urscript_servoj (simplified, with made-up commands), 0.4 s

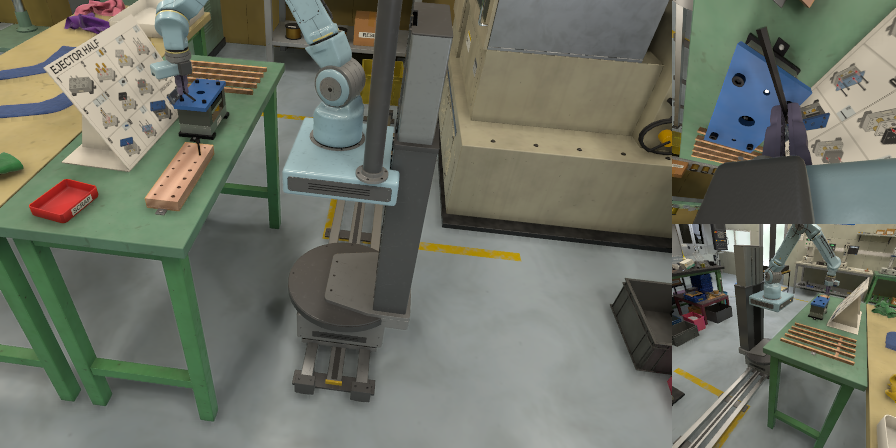R joints 19 27 32 113 -35 52 -126, 508 39 975, 1 -2 -100, 67 74 -1, 5. Torso joints 515. Base. Camera -92 1323 1597, 8 -77 -63, -99 -14 4
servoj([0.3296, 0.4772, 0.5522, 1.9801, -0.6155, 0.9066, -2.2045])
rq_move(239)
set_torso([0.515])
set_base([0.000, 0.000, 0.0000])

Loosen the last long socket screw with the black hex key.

servoj([0.3898, 0.4844, 0.6156, 1.9906, -0.6619, 0.9023, -2.4458])
rq_move(255)
set_base([0.000, 0.000, -0.0001])
